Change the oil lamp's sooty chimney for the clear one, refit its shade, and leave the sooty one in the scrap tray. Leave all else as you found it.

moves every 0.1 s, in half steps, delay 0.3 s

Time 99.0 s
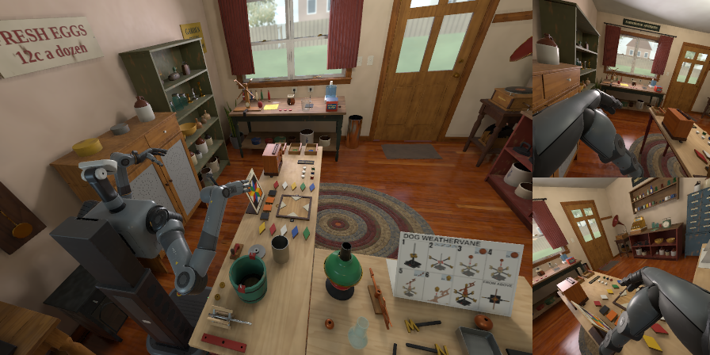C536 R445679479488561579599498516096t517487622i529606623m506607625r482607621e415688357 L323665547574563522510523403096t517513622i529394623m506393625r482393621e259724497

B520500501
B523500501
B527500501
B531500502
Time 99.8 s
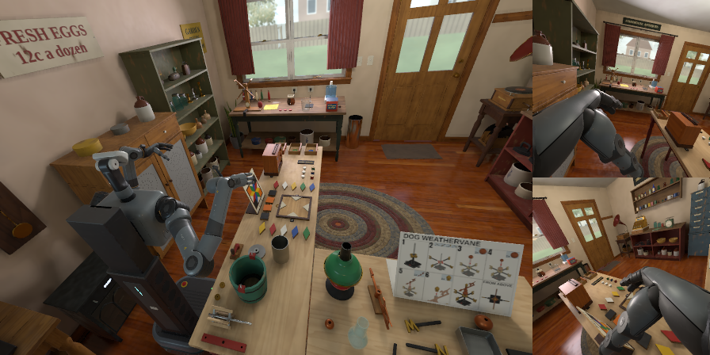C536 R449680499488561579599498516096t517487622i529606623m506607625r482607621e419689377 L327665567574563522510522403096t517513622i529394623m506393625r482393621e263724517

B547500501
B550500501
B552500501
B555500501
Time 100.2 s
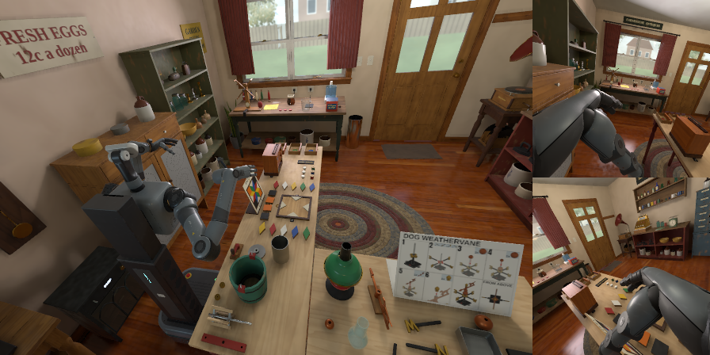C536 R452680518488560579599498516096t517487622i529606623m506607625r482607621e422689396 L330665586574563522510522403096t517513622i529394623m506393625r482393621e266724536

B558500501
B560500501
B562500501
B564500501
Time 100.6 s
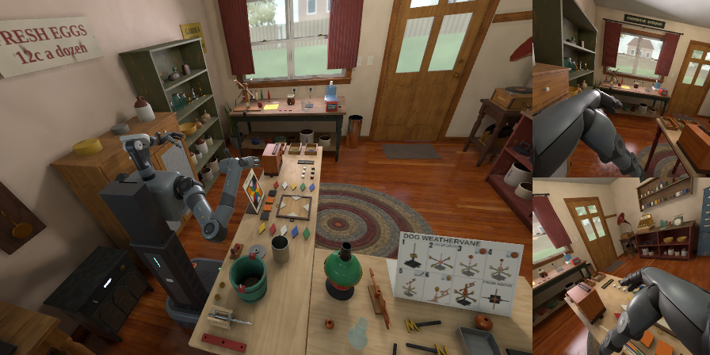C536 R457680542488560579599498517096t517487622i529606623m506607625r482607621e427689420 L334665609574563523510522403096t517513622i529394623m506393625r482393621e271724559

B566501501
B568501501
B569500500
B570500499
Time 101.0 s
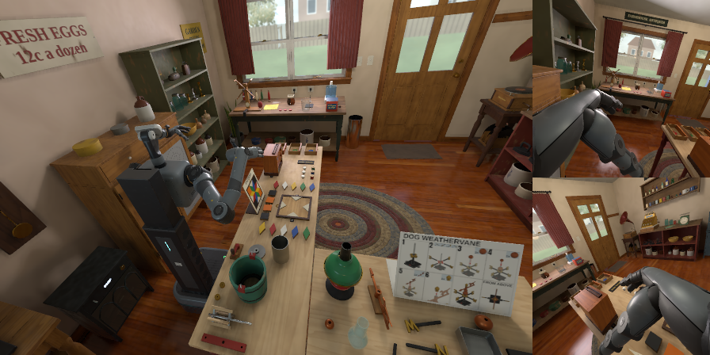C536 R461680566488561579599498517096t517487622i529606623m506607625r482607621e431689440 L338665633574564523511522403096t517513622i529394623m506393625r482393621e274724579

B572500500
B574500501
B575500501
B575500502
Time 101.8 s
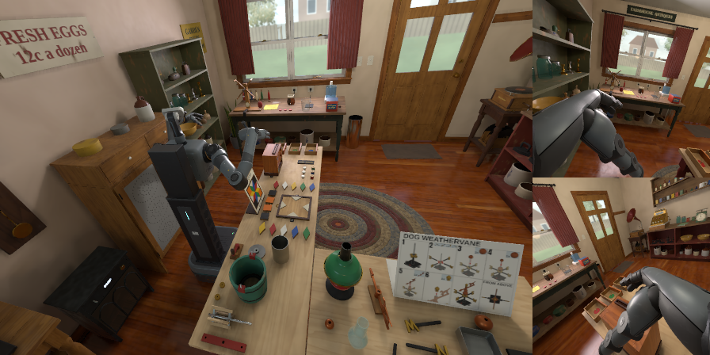C536 R473680633487561579598498518096t517487622i529606623m506607625r482607621e444689511 L349665700574564523511522403096t517513622i529394623m506393625r482393621e286724648

B576501502
B575501502
B575500500
B574500498
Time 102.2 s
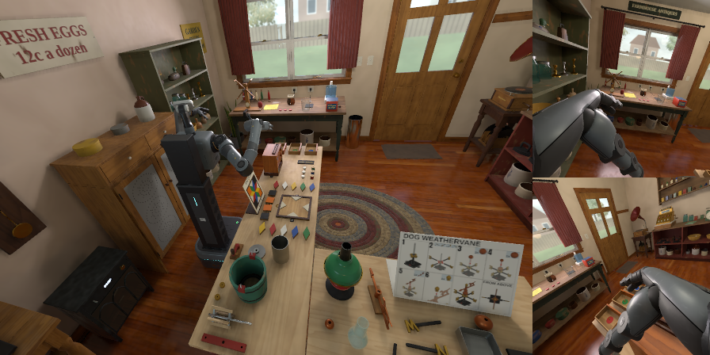C536 R478680667487561578598498518096t517487622i529606623m506607625r482607621e450689544 L354665732574564524512522403096t517513622i529394623m506393625r482393621e292724681

B574500500
B573500502
B571500501
B570500501
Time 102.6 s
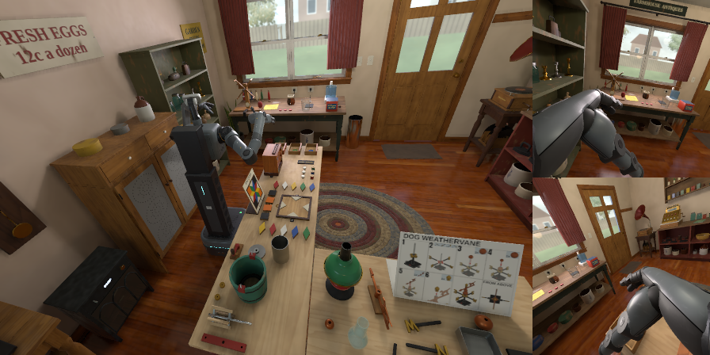C536 R483680699487561578598498518096t517487622i529606623m506607625r482607621e456689576 L360665764573564524512522403096t517513622i529394623m506393625r482393621e297724713

B568500501
B567500501
B564500501
B562500501
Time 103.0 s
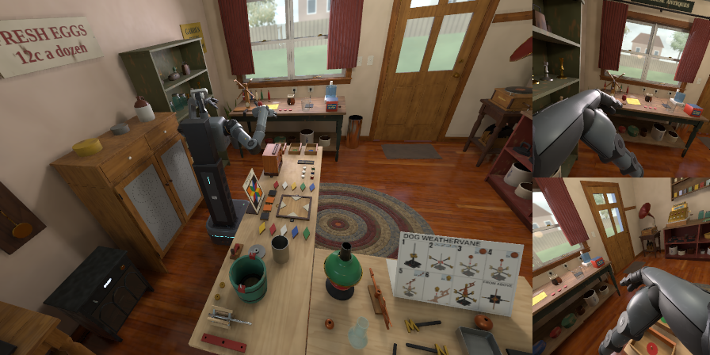C536 R488680726486561578598498518096t517487622i529606623m506607625r482607621e460689599 L364665791573564524512522403096t517513622i529394623m506393625r482393621e301724736

B560500501
B558500501
B556500501
B553500501
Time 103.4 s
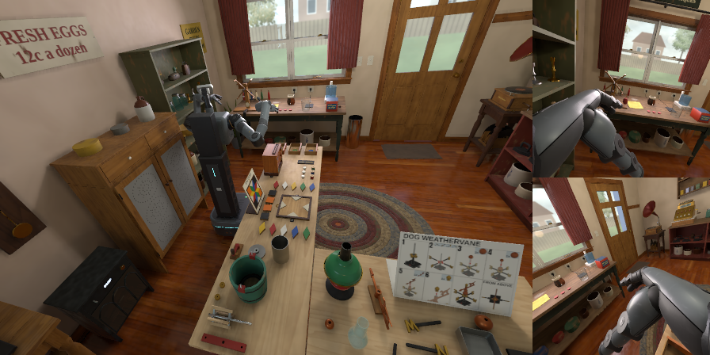C536 R493680757486561578598498519096t517487622i529606623m506607625r482607621e466689634 L369665822573564524512522403096t517513622i529394623m506393625r482393621e306724770

B550501501
B547501501
B544500500
B541500498
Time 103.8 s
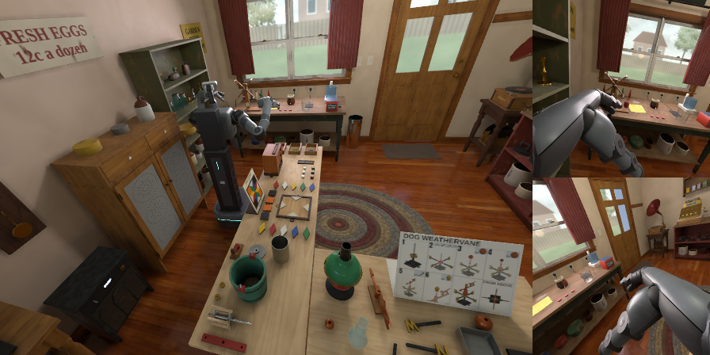C536 R496680778486561578598498519096t517487622i529606623m506607625r482607621e469689652 L372665843573564524513522403096t517513622i529394623m506393625r482393621e309724787

B537500499
B534500501
B531500501
B528500501
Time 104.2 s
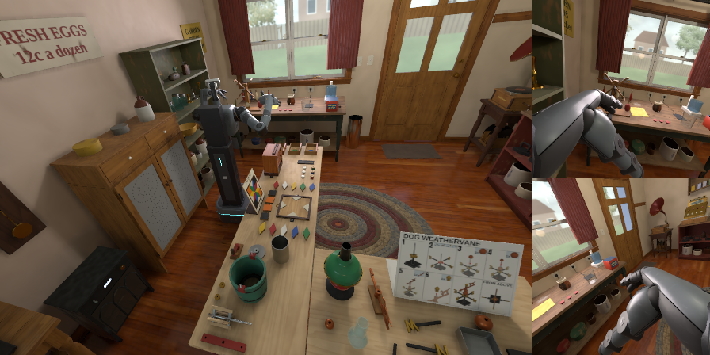C536 R499680799486561578598498519096t517487622i529606623m506607625r482607621e473689675 L375665863573564524513522403096t517513622i529394623m506393625r482393621e312724810

B525500500
B521500500
B517500500
B513500500
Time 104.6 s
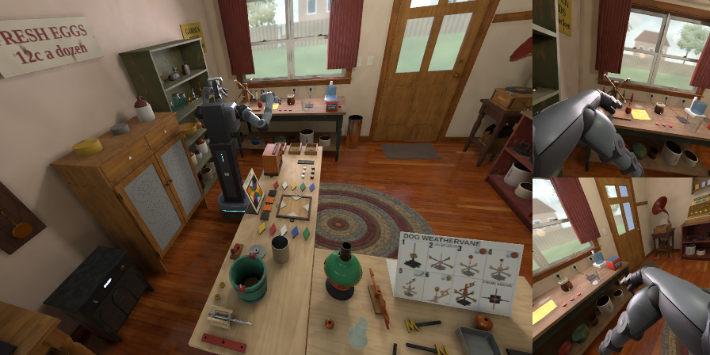C536 R501680811486561578598498519096t517487622i529606623m506607625r482607621e475689688 L376665875573564525513522403096t517513622i529394623m506393625r482393621e314724823

B510500500
B506500501
B502500500
B502500497
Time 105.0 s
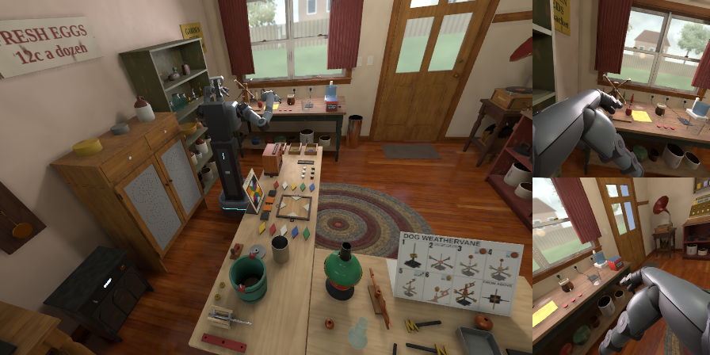C536 R502680817486561578598498519096t517487622i529606623m506607625r482607621e476689694 L377665881573564525513522403096t517513622i529394623m506393625r482393621e315724829

B507500491
B512500484
B517500476
R502502504 B522500469
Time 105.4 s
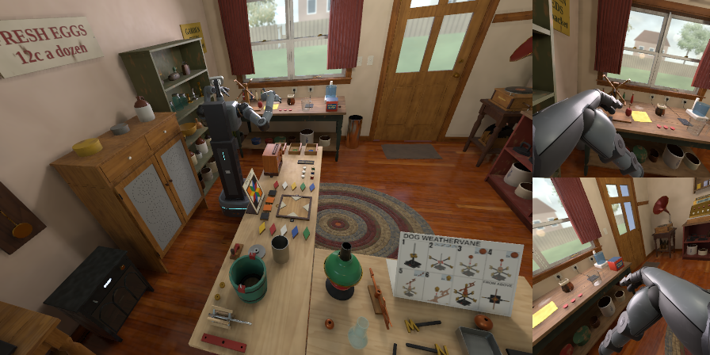C536 R502679817486560578598498519096t517487622i529606623m506607625r482607621e476689695 L378665882573563524513522403096t517513622i529394623m506393625r482393621e316724830

B527499462
R502500498 L502500500 B531499456
B535499452
B539498447
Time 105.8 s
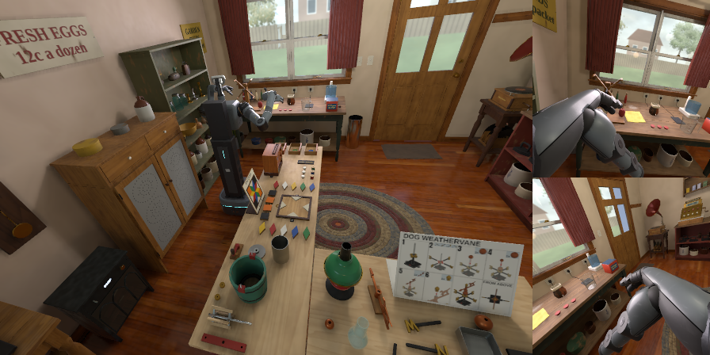C536 R510679816493561579599498510096t517487622i529606623m506607625r482607621e472689696 L392665891575563518504522403096t517513622i529394623m506393625r482393621e325724845

L502500502 B543498440
B547497436
L504500499 B550497432
B553496428
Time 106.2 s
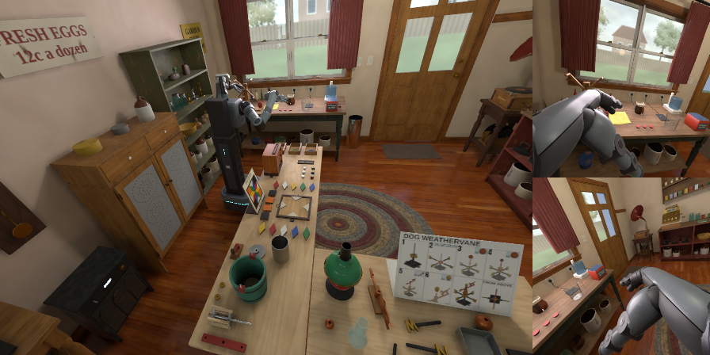C536 R523679810506561579600498494096t517487622i529606623m506607625r482607621e466689698 L418665904577563505488522403096t517513622i529394623m506393625r482393621e345724869

B555496425
B557496422
R501500497 B559495420
B561495418
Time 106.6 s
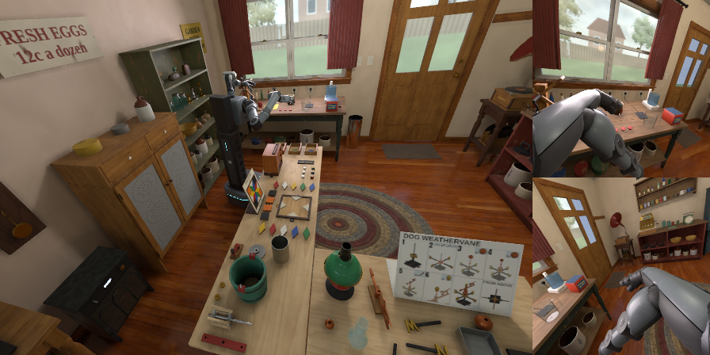C536 R538679800523561576596498473096t517487622i529606623m506607625r482607621e459689702 L457665914576563489468522408096t517513622i529394623m506393625r482393621e378723895

B562495418
B562495418
B562494416
B562494417
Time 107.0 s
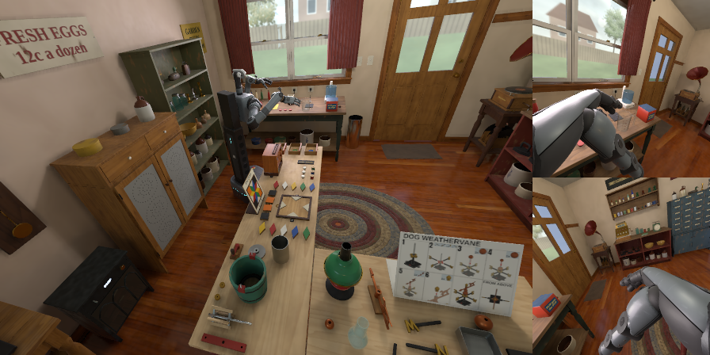C536 R553679784541561568587498450096t517487622i529606623m506607625r482607621e452689709 L502665915571563470446522419096t517513622i529394623m506393625r482393621e421723916

B562495420
B562495422
B560495421
B557495422
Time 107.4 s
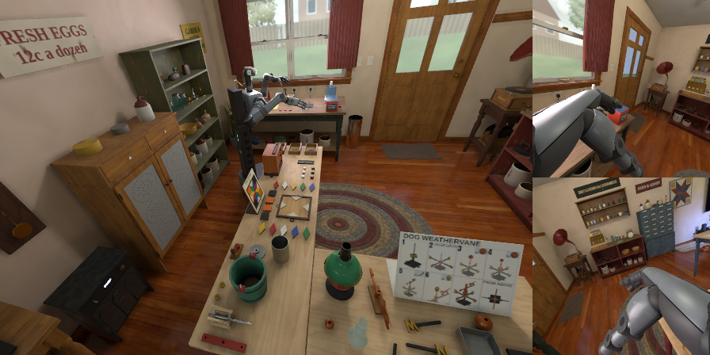C536 R563679767555561557573498432096t517487622i529606623m506607625r482607621e448689716 L543665906563563455429522433096t517513622i529394623m506393625r482393621e458723925

B555495426
B553496430
B550496436
B547496439
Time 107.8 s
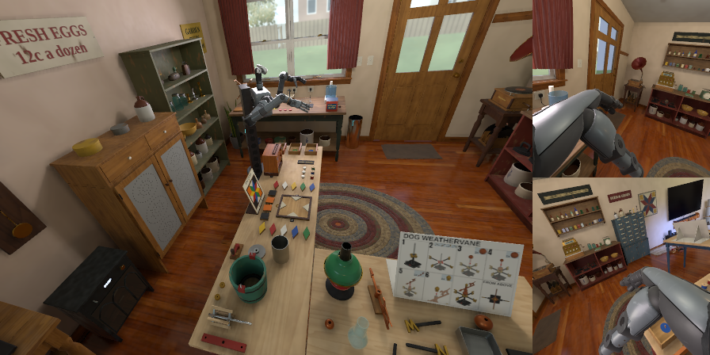C536 R570679745569561540552498415096t517487622i529606623m506607625r482607621e445689728 L588665883548563440414522455096t517513622i529394623m506393625r482393621e517723924

R500500500 B544497442
B540497448
R498500500 B536497454
B532498460
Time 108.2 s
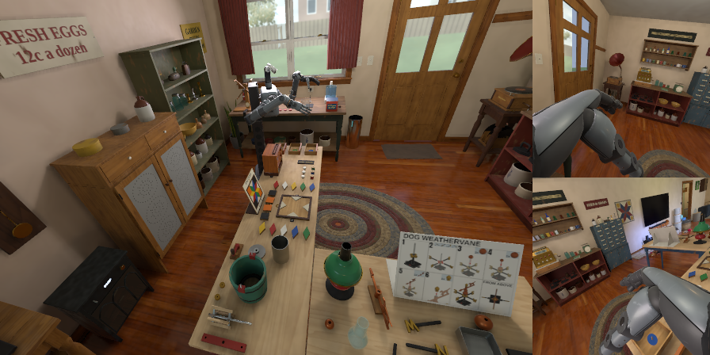C536 R571680727575561526534498406096t517487622i529606623m506607625r482607621e445689735 L616665860535564431406522472096t517513622i529394623m506393625r482393621e554723914

L498498502 B528498469
R500498502 B523498475
L498500504 B518499480
B513499487
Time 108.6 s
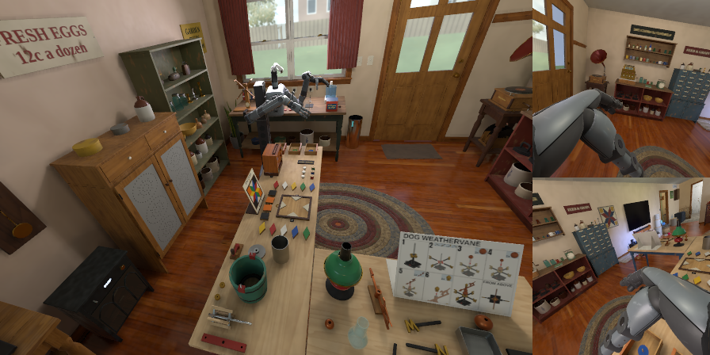C536 R569680715578561516521498402096t517487622i529606623m506607625r482607621e446689740 L632665841526564427404522486096t517513622i529394623m506393625r482393621e578723902

R498500502 B508499492
B503499496
L498498502 B504499498
B511499498
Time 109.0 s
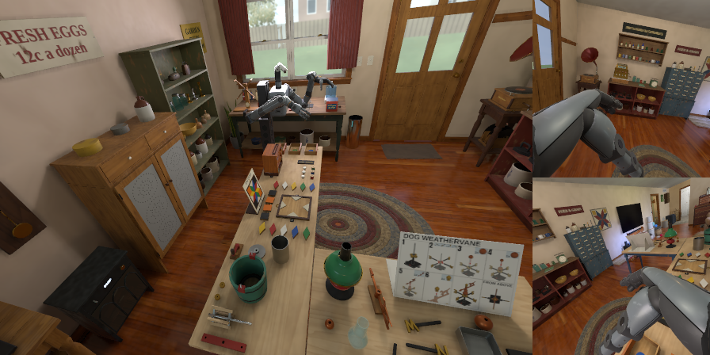C536 R570680711579561512516498401096t517487622i529606623m506607625r482607621e447689742 L638665833522564426403522490096t517513622i529394623m506393625r482393621e588724897

B521499499
B531499503
B540500509
B547500511
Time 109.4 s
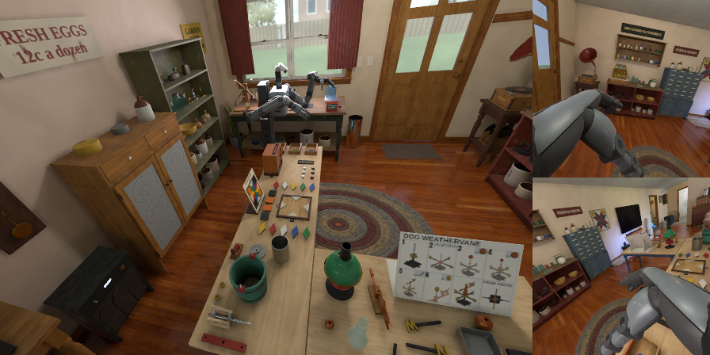C536 R571679709579560510514498401096t517487622i529606623m506607625r482607621e450689742 L641664831521563426403523492096t517513622i529394623m506393625r482393621e593724895

B553501511
B558501510
B563502510
B567502508
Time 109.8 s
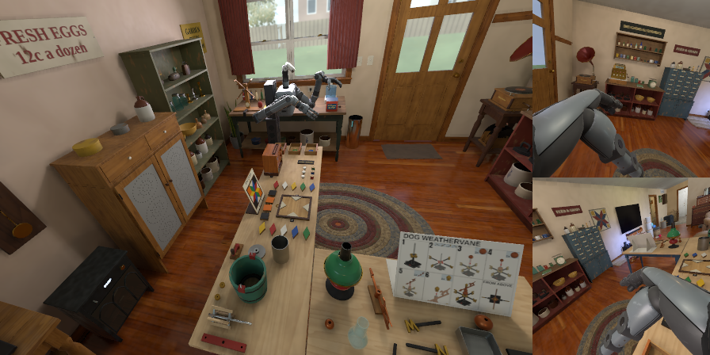C536 R591680705579560510514498401096t517487622i529606623m506607625r482607621e470689738 L662665826521563426403522492096t517513622i529394623m506393625r482393621e613724891

B569502507
B569502504
B568502503
B567502502
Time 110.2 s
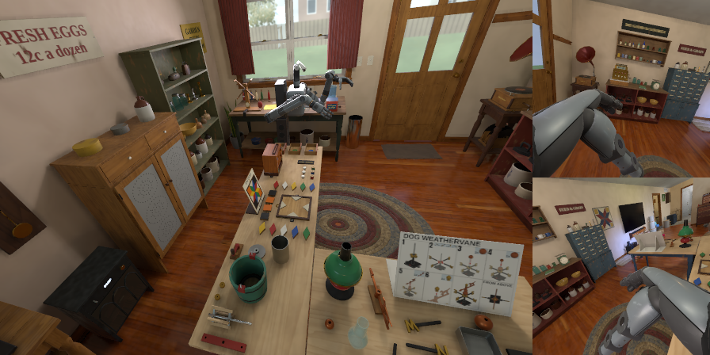C536 R621680700579561511516498401096t517487622i529606623m506607625r482607621e499689731 L690665822522564426403522491096t517513622i529394623m506393625r482393621e640724886

B564502501
B559502500
B554502498
B548501497
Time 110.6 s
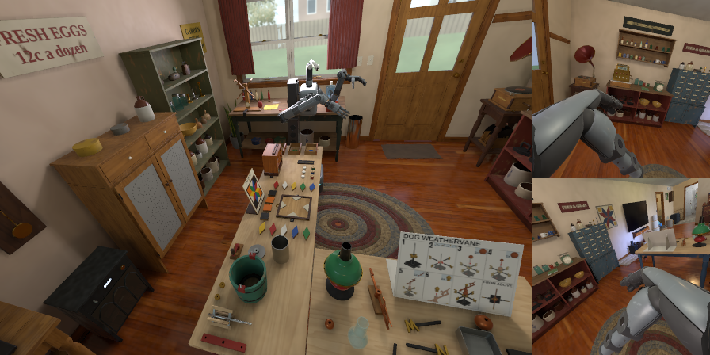C536 R648680696579561512516498401096t517487622i529606623m506607625r482607621e522689726 L715665818522564426403522490096t517513622i529394623m506393625r482393621e661724882

B540501496
R496498500 B531501497
B522501498
B513501498
